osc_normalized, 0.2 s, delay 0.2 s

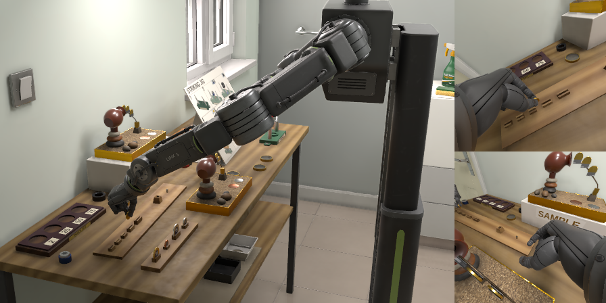R 502 -67 86, -4 60 -80, 100 6 0, 14, tips 13 20 104, 13 58 105, 5 36 62, -8 34 55, -18 33 50. L 589 288 70, -2 -31 -95, -100 7 0, 0, tips 12 -33 105, 14 -42 105, 6 -38 53, -8 -34 48, -18 -34 44. Base. Camera 52 1550 721, 20 -92 -34, -98 -21 0

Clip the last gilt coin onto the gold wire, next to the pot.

[0.000, 0.000, 0.000, 0.000, 0.000, 0.000, 0.65, 0.000, 0.000, 0.000, 0.000, 0.000, 0.000, 0.000, 0.000, 0.000, 0.000, 0.000, 0.000, 0.000, 0.000, 0.000, -0.075, -0.241, 0.098, -0.008, -0.017, 0.000, 1.00, 0.000, 0.000, 0.000, 0.000, 0.000, 0.000, 0.000, 0.000, 0.000, 0.000, 0.000, 0.000, 0.000, 0.000, 0.000, 0.000, 0.000, 0.000]
